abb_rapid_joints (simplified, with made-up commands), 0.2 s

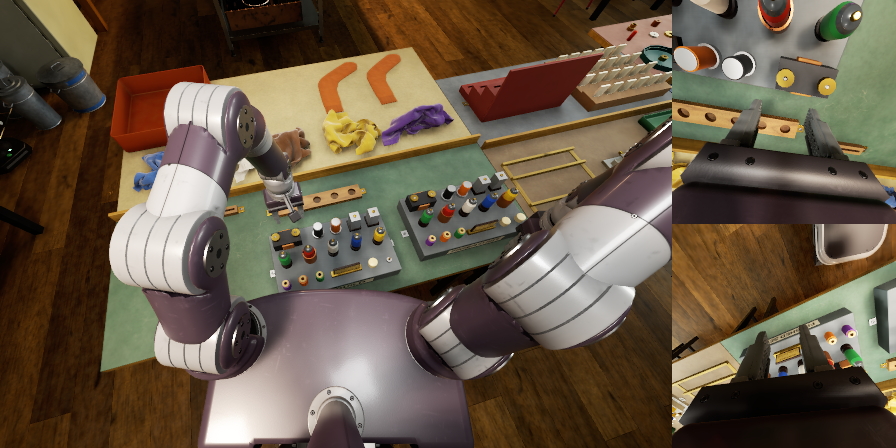R joints 52 12 33 106 0 28 -52, 269 -451 231, 1 -1 -100, -1 100 -1, 41. L joints -8 26 40 93 1 21 23, 415 137 146, 0 0 -100, -27 96 0, 59. Torso joints 809. Base. Head 0 62. Camera 6 -2 866, 47 0 -88, 0 -100 0
T_ROB_R: MoveAbsJ [51.5,11.9,33.5,105.6,0.3,28.5,-52.1], v10, fine, tool0;
T_ROB_R: g_MoveTo 40.9;
T_ROB_L: MoveAbsJ [-8.1,25.8,39.9,93.1,0.8,21.3,23.1], v10, fine, tool0;
T_ROB_L: g_MoveTo 58.9;
Set_torso [809.4];
Set_base [0.0,0.0,0.0];
Set_head [0.0,62.1];

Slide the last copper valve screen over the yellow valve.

T_ROB_R: MoveAbsJ [51.5,11.8,33.5,105.7,0.2,28.4,-52.0], v10, fine, tool0;
T_ROB_L: MoveAbsJ [0.1,27.4,39.9,91.9,-0.8,20.7,16.4], v300, fine, tool0;
Set_base [-0.1,-0.2,0.0];
Set_head [-0.1,62.1];
